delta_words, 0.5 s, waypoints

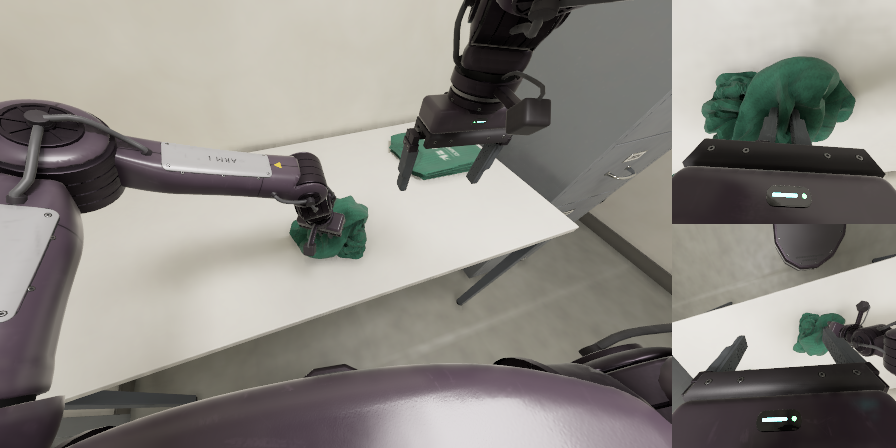R 165 248 285, 0 100 0, -99 0 -14, 110. L -28 545 389, 9 95 30, -96 0 29, 17. Base. Head -8 52. Camera 608, 0 79 61, 100 0 0

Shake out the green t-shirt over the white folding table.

R right 0 tipaway 0 L right 0 tipaway 0 close 12
